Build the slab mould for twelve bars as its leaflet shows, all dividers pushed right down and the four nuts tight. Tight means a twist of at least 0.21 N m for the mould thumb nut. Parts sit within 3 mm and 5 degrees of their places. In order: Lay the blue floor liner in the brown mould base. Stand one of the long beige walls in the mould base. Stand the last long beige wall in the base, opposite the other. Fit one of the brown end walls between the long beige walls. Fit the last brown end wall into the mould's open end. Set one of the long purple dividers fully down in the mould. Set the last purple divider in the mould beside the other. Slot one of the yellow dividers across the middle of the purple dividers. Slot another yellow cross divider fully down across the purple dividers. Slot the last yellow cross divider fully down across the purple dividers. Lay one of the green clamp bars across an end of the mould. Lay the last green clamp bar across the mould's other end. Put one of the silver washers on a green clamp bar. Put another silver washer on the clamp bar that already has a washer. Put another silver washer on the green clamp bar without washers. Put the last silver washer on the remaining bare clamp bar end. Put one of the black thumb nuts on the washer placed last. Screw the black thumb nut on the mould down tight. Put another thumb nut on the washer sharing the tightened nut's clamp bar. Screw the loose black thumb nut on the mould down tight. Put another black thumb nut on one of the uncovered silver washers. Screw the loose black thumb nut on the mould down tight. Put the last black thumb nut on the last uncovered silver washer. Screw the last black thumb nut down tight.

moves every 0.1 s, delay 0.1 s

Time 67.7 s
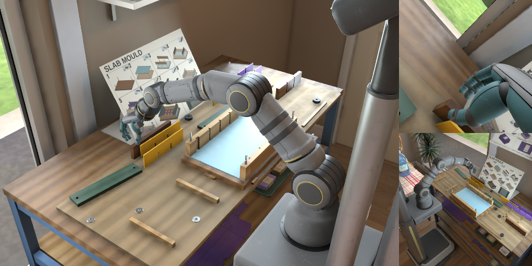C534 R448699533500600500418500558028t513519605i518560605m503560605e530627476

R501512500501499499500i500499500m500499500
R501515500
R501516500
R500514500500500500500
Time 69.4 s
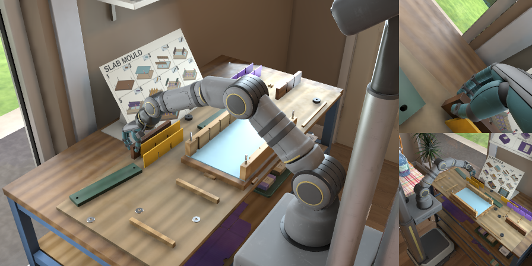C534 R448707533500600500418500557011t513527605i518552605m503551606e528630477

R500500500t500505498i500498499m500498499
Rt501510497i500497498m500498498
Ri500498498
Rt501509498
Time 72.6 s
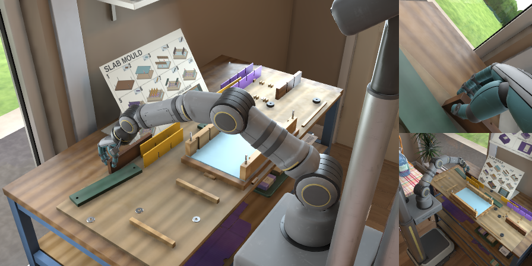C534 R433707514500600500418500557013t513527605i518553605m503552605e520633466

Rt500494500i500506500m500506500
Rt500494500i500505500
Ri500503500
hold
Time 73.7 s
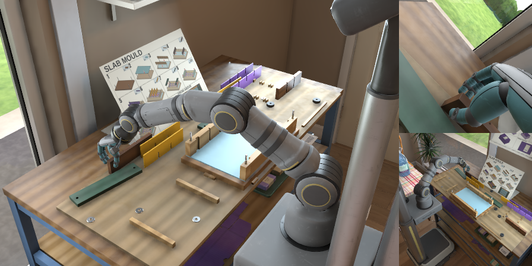C534 R433705514500600500418500557026t512520605i518558605m503559605e521632465

R505471507
R510474513
R517484524
R523495532
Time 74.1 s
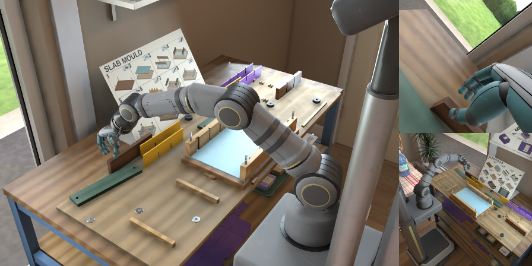C534 R435696516500600500418500557026t512520605i518558605m503559605e524628467

R526504536
R526508535
R521508528
R515506520
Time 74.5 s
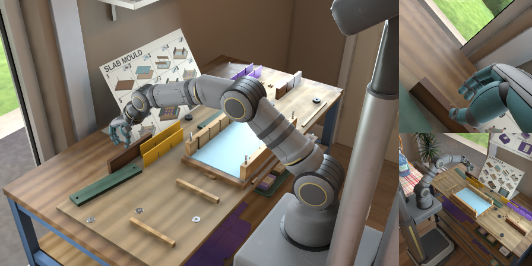C534 R443697527500600500418500557026t512520605i518558605m503559605e528628473

R508503511
hold
hold
hold
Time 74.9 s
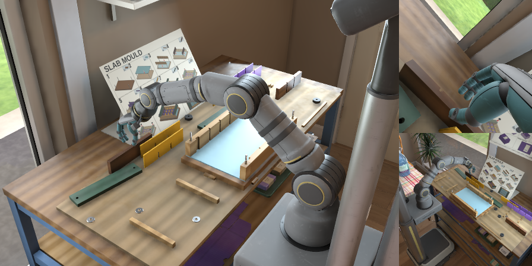C534 R446699531500600500418500557026t512520605i518558605m503559605e529628474

R500502500
R500505500500501500500
R500513500
R500518500
R500521500
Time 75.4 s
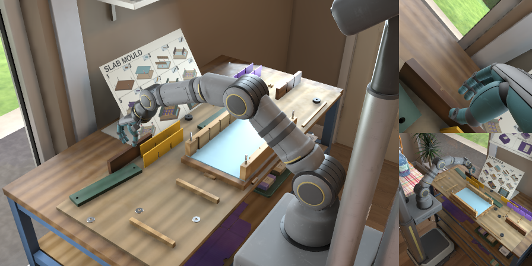C534 R445700531500600500418500558026t512520605i518558605m503559605e528628474

R500518500
R501512500
hold
hold
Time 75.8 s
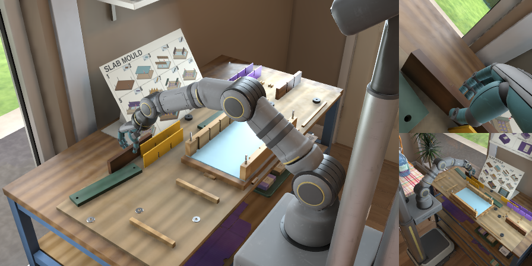C534 R445707531500600500418500558026t512520605i518558605m503559605e527630475

hold
hold
Rt500506500i500496500m500495500
hold
Ri500496500m500495500
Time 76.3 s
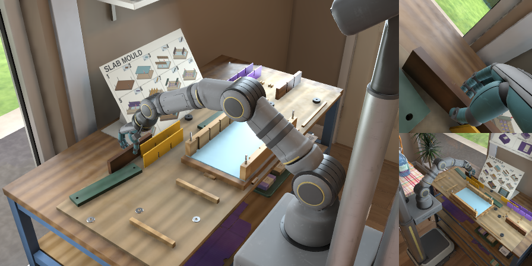C534 R446707531500600500418500558022t513522605i518557605m503557605e527630475

Rt500505500i500496500m500494500
Rt500504500i500496500m500495500
Rt500505500i500496500m500494500
Rt500500499i500495500m500499500
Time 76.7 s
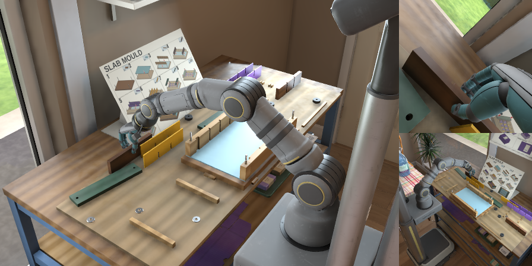C534 R446707531500600500418500558011t513527605i518552605m503551606e527630475

Rt500503499i500499500m500498499
Rt501507498i500497499m500497498
Rt501510497
Rt501509498
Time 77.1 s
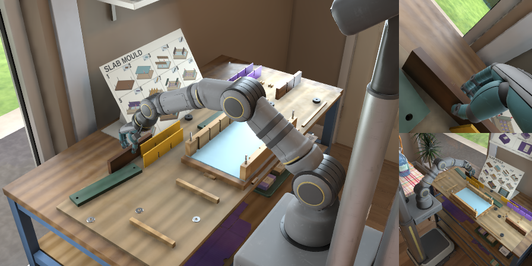C534 R446707531500600500418500558010t513527605i518551605m503550606e527630475

Ri499497499
Rm501496498
Ri499496499
hold
hold
Rm500496499
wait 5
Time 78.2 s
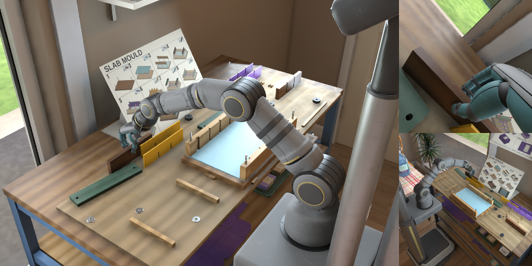C534 R446707531500600500418500558010t513528605i517551605m504550606e527630475

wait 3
R500498501
R500494501
R500487501
R500477500
R500465500
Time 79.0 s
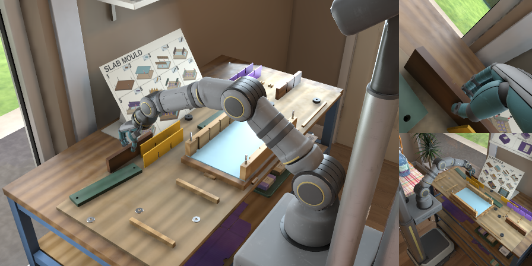C534 R445704531500600500418500558010t513528605i517551606m504550606e527629475

R500454500
R501455500
R501462500
R501477500
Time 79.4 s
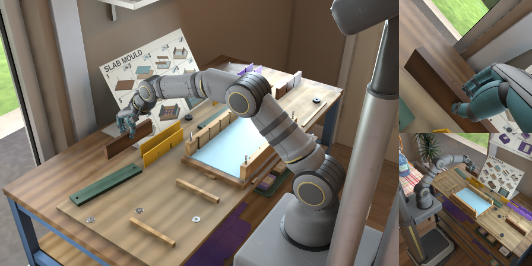C534 R446691531500600500418500558010t513528605i517551606m504550606e529626473

hold
hold
hold
hold
B500498500
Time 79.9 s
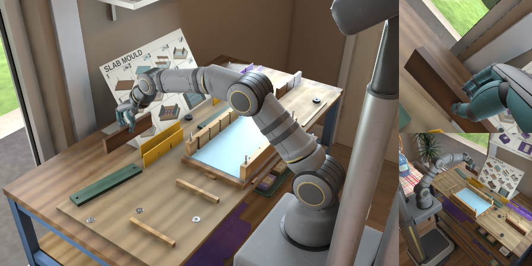C534 R446687531500600500418500558010t513528605i517551606m504550606e530625473

B500492500
B500483500
B500474500
B500465499
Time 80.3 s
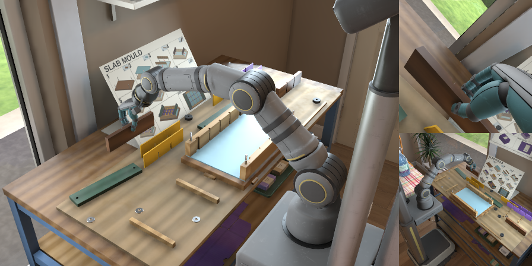C534 R448687534501600501418500558010t513528605i517551606m504550606e532625475

B500457499
B499449499
B499443499
B499437499
